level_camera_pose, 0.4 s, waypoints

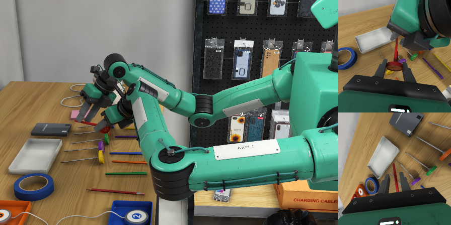R -268 621 1353, -53 85 -7, 58 42 69, 28. L -194 619 1293, -61 68 41, 62 9 78, 43. Camera 750, 1 40 92, 100 -2 0
R433655588447585493558542569028 L451655573439568541562509578043

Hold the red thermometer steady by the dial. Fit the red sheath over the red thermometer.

R441643592448585492558542569035 L451657569435567534551506586033
